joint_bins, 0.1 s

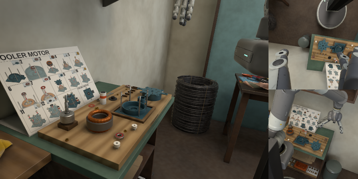R joints 84 12 40 108 -30 74 -151, 375 -351 422, 0 0 -100, 0 100 0, 152, tips 0 -93 176, 30 123 159, 0 90 178, -30 123 159. Torso joints 885. Camera 305 635 379, 28 -90 -34, -95 -32 6

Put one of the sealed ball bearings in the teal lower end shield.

128 128 128 129 128 127 129 255 128 132 128 128 128 128 128 124 128 128 128 128 128
